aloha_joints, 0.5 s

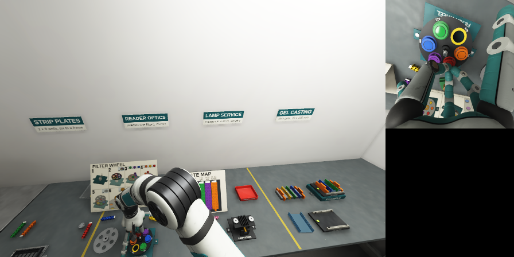R joints -48 42 94 0 44 -7, 444 431 920, 0 0 -100, 58 82 -1, 1, tips 0 -7 144, 108 -35 133, 7 6 145, -7 6 145, -108 -35 134. Torso joints 737. Base. Head -6 27. Camera 34 182 1713, 89 -9 -45, -10 -100 0
[-0.841, 0.741, 1.636, 0.003, 0.767, -0.119, 0.01, 0.000, -0.007, 0.144, 0.108, -0.035, 0.133, 0.007, 0.006, 0.145, -0.007, 0.006, 0.145, -0.108, -0.035, 0.134, 0.737, 0.000, 0.000, 0.000, -0.097, 0.469]

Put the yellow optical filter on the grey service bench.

[-0.840, 0.680, 1.640, 0.004, 0.824, -0.120, 0.04, 0.000, -0.012, 0.147, 0.113, -0.037, 0.129, 0.006, 0.010, 0.147, -0.007, 0.010, 0.147, -0.113, -0.037, 0.129, 0.738, 0.000, 0.000, 0.000, -0.097, 0.469]
